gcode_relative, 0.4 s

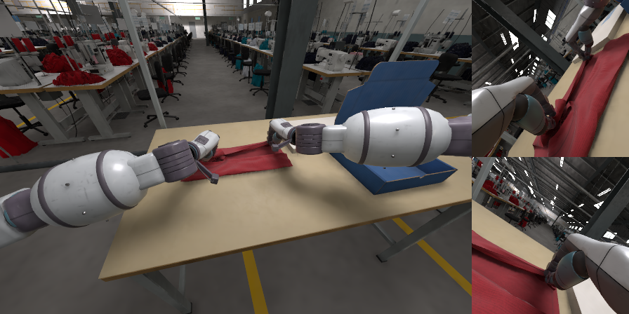R 810 -293 37, 47 -1 -88, 88 0 47, 0, tips 20 51 153, 29 62 155, 7 60 155. L 754 -12 48, 52 0 -85, -73 52 -45, 0, tips 19 -48 153, 30 -64 155, 5 -64 154. Base. Camera 259 -17 431, 76 -15 -63, -20 -98 0

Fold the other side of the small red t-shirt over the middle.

T1 G91 G1 X-1.4 Y0.6 Z-1.6
T2 G91 G1 X-4.8 Y-0.3 Z-1.6
